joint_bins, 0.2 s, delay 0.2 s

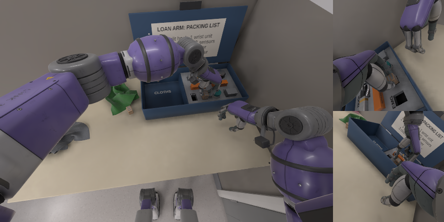R joints 11 22 15 138 40 -87 -14, 359 -235 843, 1 0 -100, 90 43 1, 38, tips 15 20 125, 24 74 125, 6 73 126, -10 40 66. L joints 96 4 -85 72 81 -51 -19, 497 -172 853, 0 0 -100, -14 99 0, 17, tips 16 -31 125, 23 -64 125, 7 -63 125, -10 -43 56. Torso joints 422. Base. Head 0 60. Camera 156 0 1286, 50 0 -87, 0 -100 0

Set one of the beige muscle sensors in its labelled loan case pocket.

128 128 128 128 128 128 128 101 128 128 128 128 128 128 128 128 128 128 128 128 128 127 129 126 130 127 123 7 128 128 128 128 128 128 128 128 128 128 128 128 128 128 128 128 128 128
